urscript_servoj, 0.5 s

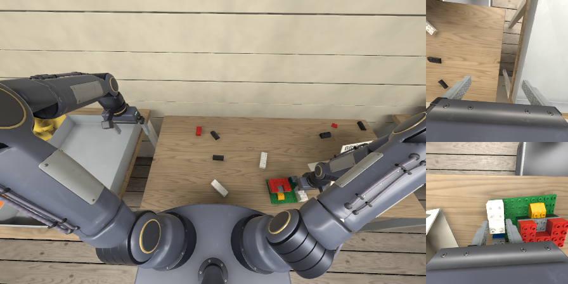R joints 40 40 -9 117 -44 12 -10, 289 -426 50, 0 0 -100, -10 99 0, 37. L joints 1 18 -14 98 -17 60 -6, 437 344 308, 0 0 -100, 0 100 0, 110. Torso joints 574. Base. Camera 43 1 835, 55 1 -83, 2 -100 0
servoj([0.6994, 0.6996, -0.1567, 2.0465, -0.7677, 0.2041, -0.1676]) # right
rq_move(169) # right
servoj([0.0176, 0.3199, -0.2512, 1.7073, -0.3012, 1.0539, -0.1124]) # left
rq_move(0) # left
set_torso([0.574])
set_base([0.000, 0.000, 0.0000])

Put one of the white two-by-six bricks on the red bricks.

servoj([0.7173, 0.6416, -0.1254, 2.0724, -0.7568, 0.2346, -0.1883]) # right
rq_move(138) # right
servoj([0.0178, 0.3194, -0.2513, 1.7084, -0.3013, 1.0531, -0.1126]) # left
